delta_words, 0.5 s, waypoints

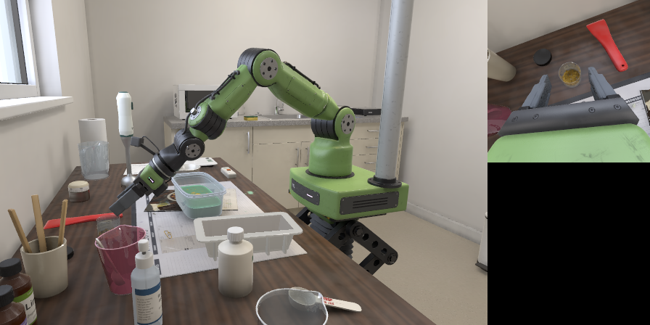R -302 275 769, -76 64 -11, -14 0 99, 72. Camera 367, 0 22 98, 100 -1 0

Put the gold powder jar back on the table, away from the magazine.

R right 24 up 76 away 4 tipaway 0
